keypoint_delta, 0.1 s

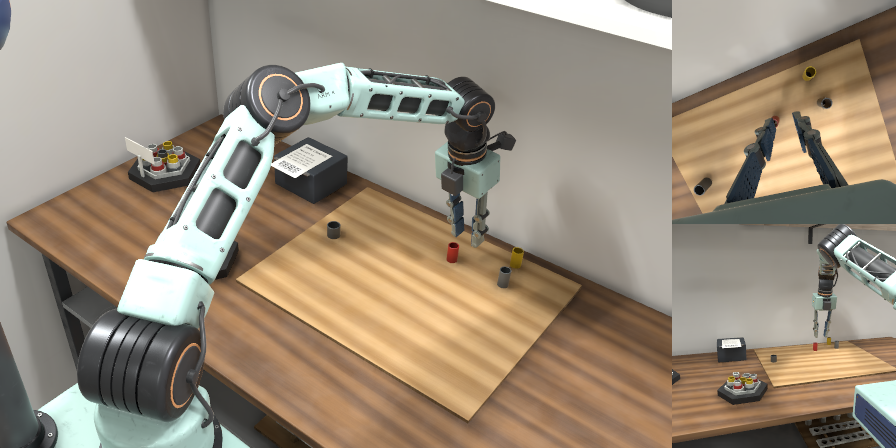R 248 813 1065, 14 98 13, 69 0 -72, 33. Base. Camera 907, 1 60 80, 100 -1 0

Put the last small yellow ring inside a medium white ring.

R548504499507498504505498503 B500500500
